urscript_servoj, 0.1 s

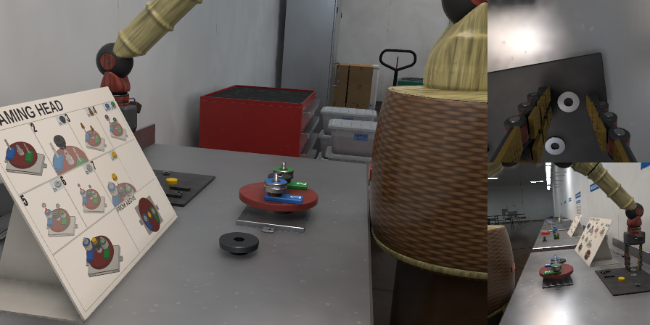R joints -2 63 20 52 0 46 -79, 792 32 31, 0 0 -100, 99 -15 0, 44. Torso joints 407. Camera 264 1150 373, 19 -95 -23, -98 -20 5
servoj([-0.0414, 1.0947, 0.3411, 0.8989, -0.0030, 0.7953, -1.3789])
rq_move(170)
set_torso([0.407])

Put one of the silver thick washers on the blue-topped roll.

servoj([-0.0418, 1.1021, 0.3401, 0.8934, -0.0044, 0.7948, -1.3775])
rq_move(224)
